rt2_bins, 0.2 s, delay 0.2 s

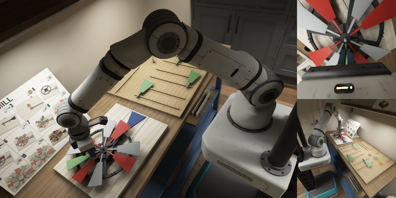R 475 469 67, 0 1 -100, -91 42 1, 5. Base. Camera -30 615 744, 51 -50 -70, -78 -61 -13

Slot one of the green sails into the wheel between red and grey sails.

0 128 128 128 128 128 128 209 128 128 128
